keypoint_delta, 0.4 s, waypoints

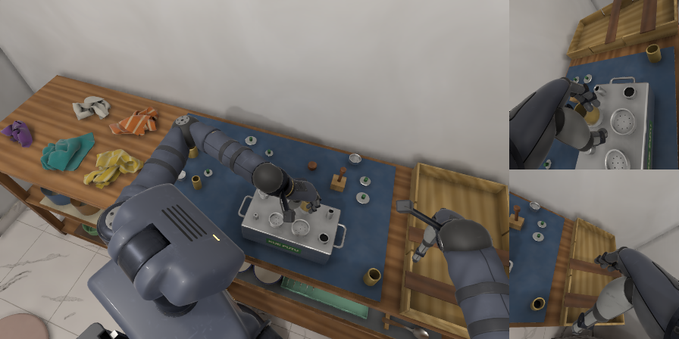R 393 670 290, 0 100 0, 65 0 76, 96, tips 15 -12 123, 21 106 124, 4 106 125, -13 107 122, -28 104 102. L 130 801 436, 0 100 1, -96 0 -29, 37, tips 15 -22 124, 24 -74 125, 6 -73 125, -10 -40 65, -21 -39 58. Base. Camera 1029, -1 81 59, 100 1 0

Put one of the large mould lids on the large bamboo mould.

R499499501501501499501501499 L471487587507499498493499499t500497500i500501500m500504500r500500501l500500501 B500500500
